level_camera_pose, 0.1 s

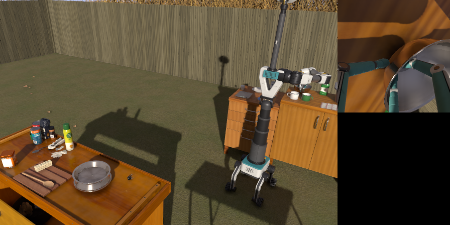R 1571 1046 2888, 27 86 42, 46 -50 73, 8, tips 0 -16 199, 8 5 199, -5 3 199. Base. Camera 2081, 0 42 91, 100 -1 0
R893761972527586542546450573008t500500500i500500500m500500500 B500500500

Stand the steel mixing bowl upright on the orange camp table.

R893762972527587542546450573001i494496500m503499500
